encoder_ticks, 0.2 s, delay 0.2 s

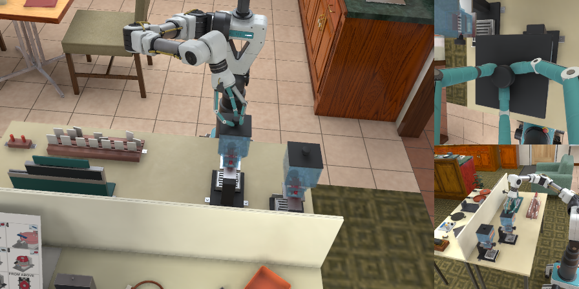R joints 112 31 -83 83 -75 82 -8, 601 27 354, 22 37 -90, -40 -81 -43, 20, tips 0 -20 198, 15 3 196, -13 3 195. Torso joints 291. Camera 1705 33 1357, -70 -4 -71, -12 99 6
3322,2397,1101,2994,1195,2979,1957,20,0,-20,198,15,3,196,-13,3,195,291

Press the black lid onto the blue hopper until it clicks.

3333,2383,1103,2973,1203,3004,1953,34,0,16,184,-26,-15,177,23,-13,178,290
